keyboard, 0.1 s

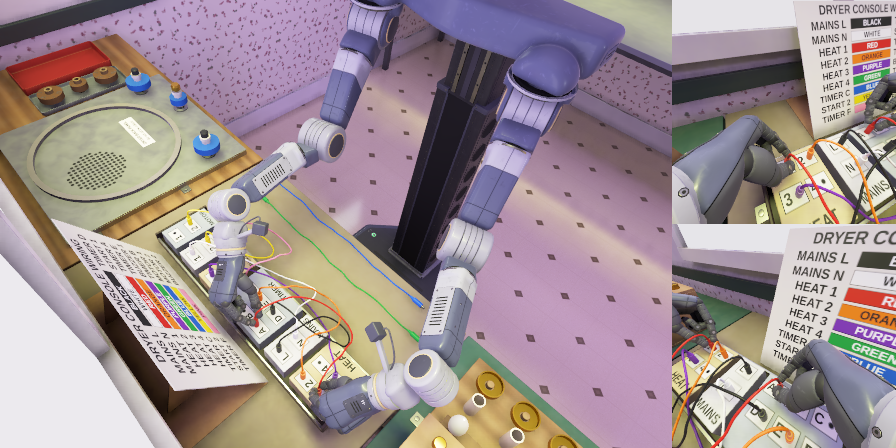R -117 840 417, 50 80 -31, -52 0 -85, 0, tips 16 35 124, 16 55 125, 7 44 67, -10 41 61, -22 41 54. L 25 841 274, -35 82 45, 78 -1 63, 0, tips 16 -37 124, 17 -56 126, 6 -43 69, -10 -41 59, -22 -40 54. Base. Camera 920, 5 78 63, 100 -7 0

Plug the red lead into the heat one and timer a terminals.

R> z9 thumb 0 -1 0 index 0 1 0 L> z10 thumb 0 1 0 index 1 -3 0 middle 0 1 4
